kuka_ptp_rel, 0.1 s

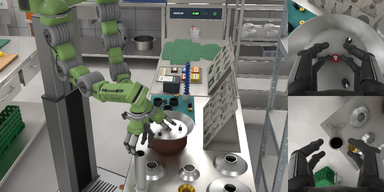R joints 17 20 51 38 126 140 31, 587 -355 261, 0 0 -100, 22 98 0, 60, tips 18 -38 147, 18 38 147, -18 38 147, -18 -38 147. L joints -39 14 12 66 -3 -118 -136, 524 54 117, 37 57 -73, 84 -54 0, 33, tips 18 25 147, 18 -25 147, -18 -20 147, -18 20 147. Torso joints 841. Base. Camera 1198 -1354 1149, -44 76 -48, 87 49 -3

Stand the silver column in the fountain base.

R: PTP_REL {A1 0.01, A2 -0.01, A3 -0.84, A4 0.47, A5 0.56, A6 -0.76, A7 0.55}
R: GRIP(59.7)
L: GRIP(33.2)
L: SET_middle({middle_x 0.0, middle_y -1.7, middle_z -0.2})
L: SET_ring({ring_x 0.0, ring_y 1.8, ring_z -0.2})
